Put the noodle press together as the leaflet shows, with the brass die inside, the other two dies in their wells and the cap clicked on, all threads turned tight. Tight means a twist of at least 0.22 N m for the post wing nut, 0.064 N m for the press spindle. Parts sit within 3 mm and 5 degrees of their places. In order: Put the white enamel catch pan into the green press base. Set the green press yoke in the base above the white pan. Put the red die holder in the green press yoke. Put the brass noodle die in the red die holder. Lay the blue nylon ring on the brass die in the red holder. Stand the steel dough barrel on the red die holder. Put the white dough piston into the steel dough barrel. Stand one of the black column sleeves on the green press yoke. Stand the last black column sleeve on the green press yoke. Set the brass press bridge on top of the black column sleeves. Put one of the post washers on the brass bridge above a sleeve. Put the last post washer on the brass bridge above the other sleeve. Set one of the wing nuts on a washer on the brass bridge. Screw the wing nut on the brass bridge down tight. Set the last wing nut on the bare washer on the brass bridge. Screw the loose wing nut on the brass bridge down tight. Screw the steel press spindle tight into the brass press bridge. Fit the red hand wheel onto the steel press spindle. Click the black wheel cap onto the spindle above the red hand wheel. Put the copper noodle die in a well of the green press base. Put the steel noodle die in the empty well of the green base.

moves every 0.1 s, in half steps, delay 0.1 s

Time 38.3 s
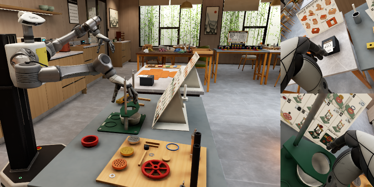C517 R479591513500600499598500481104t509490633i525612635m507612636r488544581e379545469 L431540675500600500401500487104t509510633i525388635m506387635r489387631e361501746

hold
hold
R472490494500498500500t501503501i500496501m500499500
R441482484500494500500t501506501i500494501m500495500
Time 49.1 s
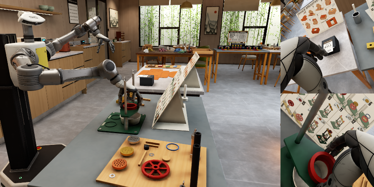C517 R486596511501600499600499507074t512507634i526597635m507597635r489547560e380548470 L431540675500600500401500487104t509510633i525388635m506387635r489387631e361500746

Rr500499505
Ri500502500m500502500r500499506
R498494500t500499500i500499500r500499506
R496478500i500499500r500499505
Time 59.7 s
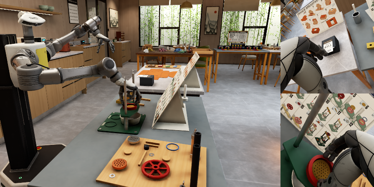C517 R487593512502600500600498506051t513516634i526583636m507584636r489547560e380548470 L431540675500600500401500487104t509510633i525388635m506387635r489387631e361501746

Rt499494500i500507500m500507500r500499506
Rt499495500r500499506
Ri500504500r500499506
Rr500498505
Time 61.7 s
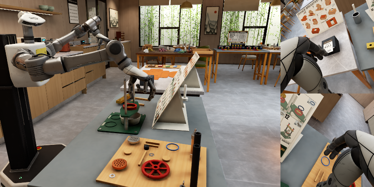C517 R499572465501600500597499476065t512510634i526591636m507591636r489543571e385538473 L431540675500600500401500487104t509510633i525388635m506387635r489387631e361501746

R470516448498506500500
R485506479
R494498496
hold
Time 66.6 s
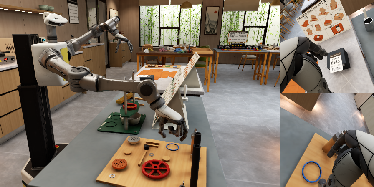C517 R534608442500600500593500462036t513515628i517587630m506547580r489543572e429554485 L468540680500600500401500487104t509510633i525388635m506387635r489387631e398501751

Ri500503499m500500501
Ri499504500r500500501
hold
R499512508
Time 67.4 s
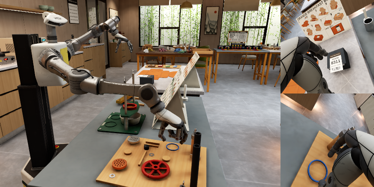C517 R535615444499600500592501462038t513514627i516587629m506547581r489543571e430558487 L468540680500600500401500487104t509510633i525388635m506387635r489387631e398501751

R496522504
R496508502
hold
R496504502500500500500
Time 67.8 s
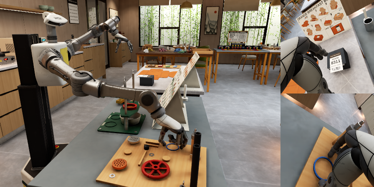C517 R535619445500600500592500462037t513514627i516588629m506547581r489543571e431560488 L468540680500600500401500487104t509510633i525388635m506387635r489387631e398501751

Rt500501499i500499499
Rt501505495i500496496
Ri500495495
Ri501494497
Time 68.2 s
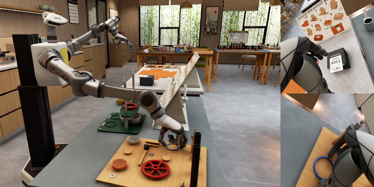C517 R535620445500600500593500462031t514518623i516584625m506547581r489543571e431560488 L468540680500600500401500487104t509510633i525388635m506387635r489387631e398501751

Ri501495499
Rt499499502i500499500
Rt499501503i500498499m500500498r500500499
Rt500505501i501495499m500500496r500500497
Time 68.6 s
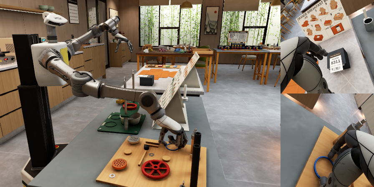C517 R535620445500600500592500462030t514517624i517581624m506547581r489543571e431560488 L468540680500600500401500487104t509510633i525388635m506387635r489387631e398501751

Rt500505499r500500497
Rm500500497r500500497
Rt500505499i500495499m500500497r500500497
Rt500505499m500500497r500500497
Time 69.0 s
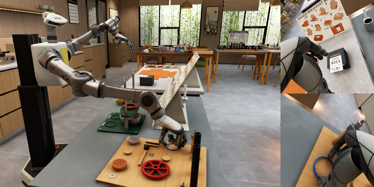C517 R535620445500600500592500462029t514519624i517580624m506547575r489543567e431560488 L468540680500600500401500487104t509510633i525388635m506387635r489387631e398501751

Rt500505499m500500497r500500497
Rt500505499m500500497r500501497
R498492502
R498484502t500505499m500501498
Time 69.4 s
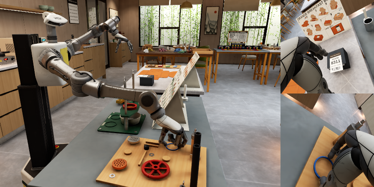C517 R535620445500600500593500462029t514519623i517580624m506547572r489544563e431560488 L468540680500600500401500487104t509510633i525388635m506387635r489387631e398501751

R496476502t500505499m500501498r500502499
R494470504
R492460505e493480488
R490448505e489470483
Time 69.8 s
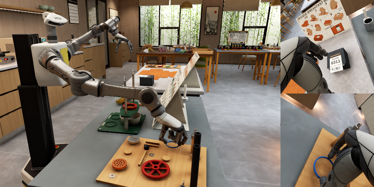C517 R535615445500600500592500462029t514519623i517580624m506548570r489546562e429557486 L468540680500600500401500487104t509510633i525388635m506387635r489387631e398501751

R490426505
R494408506t500505498i500495499
R500410502t500500499i500501501m500499506r500498505
R504432498t500503500i500498501m500499511r500497509
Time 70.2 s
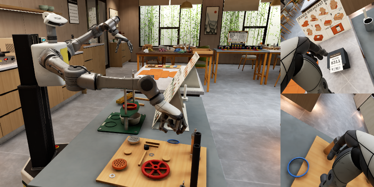C517 R535597446500600500592500462019t516525622i518573623m506547571r489546563e426549482 L468540680500600500401500487104t509510633i525388635m506387635r489387631e398501751

R502466498t500504501i500497501m500500509r500498508
hold
Rt501505500i501495500
R496496502t501505500i501495500
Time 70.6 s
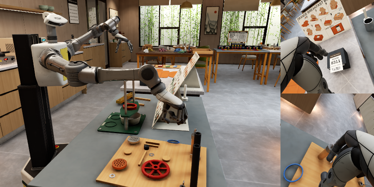C517 R535593445500600500592500462015t516528622i518571624m507547580r489543571e428547483 L468540680500600500401500487104t509510633i525388635m506387635r489387631e398501751

Rt501505500i501495500
Rt501505500i500495500
Rt501505500i500495500
Rt501505500i500495500
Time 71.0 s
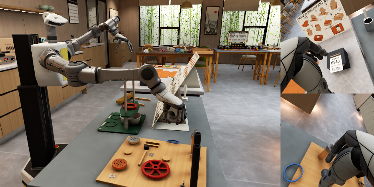C517 R535593445500600500592500462005t517535622i519565624m507547580r489544571e428547483 L468540680500600500401500487104t509510633i525388635m506387635r489387631e398501751

Rt501505500i501495500
Rt501505500i501495500
Rt501505500i501494500
R496494506t501505500
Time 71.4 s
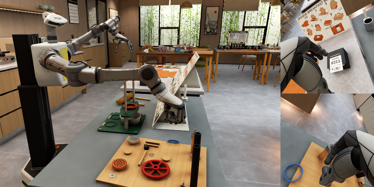C517 R535593445500600500592500462000t518541622i520559624m507547580r489544571e428547483 L468540680500600500401500487104t509510633i525388635m506387635r489387631e398501751

R496484522498500500500t500501500i500498499
R495470542496500500500t501508497i501492495m500500499r500500499
R492456561492500503500t501511496i502489494m500500496r500500497
R493448575490498503500t501512495i502488494r500500497
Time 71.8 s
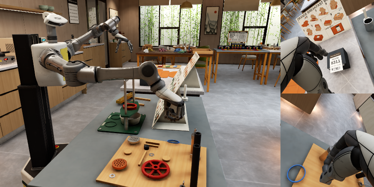C517 R535589451499600498592500462000t519544622i520556623m507547579r489544571e424545480 L468540680500600500401500487104t509510633i525388635m506387635r489387631e397501751

R496444581488498503500t501506498i501494497m500500497r500500497
R496444581488498505500t500501499i499498499m500500497r500500497
R495442577490498505500m500500497r500500497
R495440575492498505500i500498499m500500497r500501497
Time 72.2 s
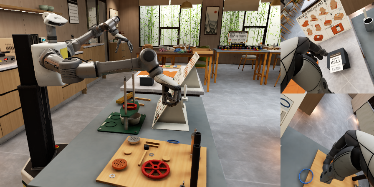C517 R534578467497599489593498463000t519544622i520556624m507547575r489544566e424541479 L468540680500600500401500487104t509510633i525388635m506387635r489387631e398501751

R494448565494500502500
R495460550r500501500
R496478528t500502499m500500501
R499490510500498502500
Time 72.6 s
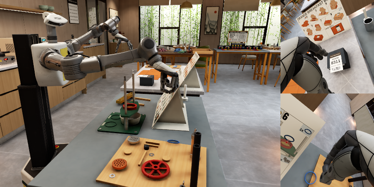C517 R533568479496599485593498463000t518543622i520556624m507547572r489545564e426539481 L468540680500600500401500487104t509510633i525388635m506387635r489387631e398501751

hold
R498498500500500500500
hold
hold
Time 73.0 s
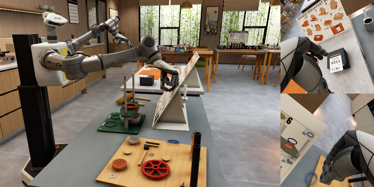C517 R534568480496599485593498464000t518543622i520556624m507547573r489545565e426539481 L468540680500600500401500487104t509510633i525388635m506387635r489387631e398501751

Ri500499498
B500493500
B499481500
R498500496 B499468500
Ri501498500 B498457500
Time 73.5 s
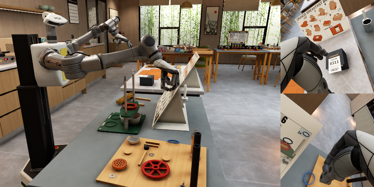C517 R534567471496599484593498464000t519543622i520557623m507547573r489545565e427539474 L469540671500600500401500487104t509510633i525388635m506387635r489387631e398501744

B498448500
B497441499
Ri500498499 B497438499
B498438500
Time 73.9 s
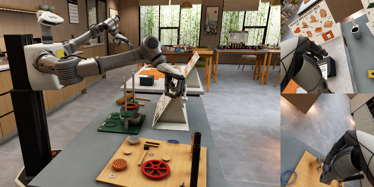C517 R536568447496599485593498464000t519543622i520557624m507547573r489545565e428539449 L471540648500600500401500487104t509510633i525388635m506387635r489387631e400501719

B498441500
B498446500
B498455500
B498466499
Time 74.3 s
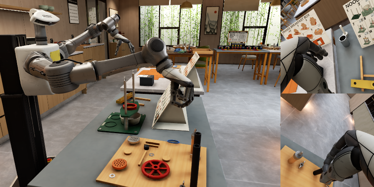C517 R538569424496599485593499464000t519543622i520556623m507547573r489545565e431538426 L473540624500600500401500487104t509510633i525388635m506387635r489387631e402501696

B499479499
B500491500
hold
hold
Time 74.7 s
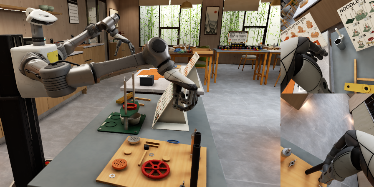C517 R539568419496599485593498464000t519543622i520556623m507547573r489545565e431538420 L474540619500600500401500487104t509510633i525388635m506387635r489387631e403501691

hold
hold
hold
hold
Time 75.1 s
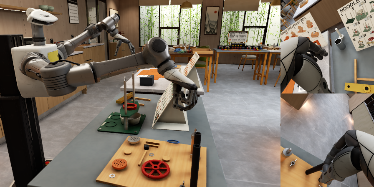C517 R538568418496599485593498464000t519543622i520556623m507547573r489545565e431539420 L474540619500600500401500487104t509510633i525388635m506387635r489387631e403501690

hold
R494512523t500501500r500500501
R491532541498500500500t499493502i499507502m500500502r500499502
R492550557494500502500t496479505i497522505r500499505
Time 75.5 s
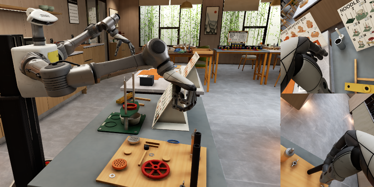C517 R538573424496599484593498463000t518540623i520560625m507547575r489544566e431540420 L473540619500600500401500487104t509510633i525388635m506387635r489387631e403501690

R493560569492498503500t495473505i496531505m500501504r500499505
R493568575490498503500t496478502m500500502r500499504
R493568575490498503500m500499504r500500502
R497568574490498503500t499494500m500499503
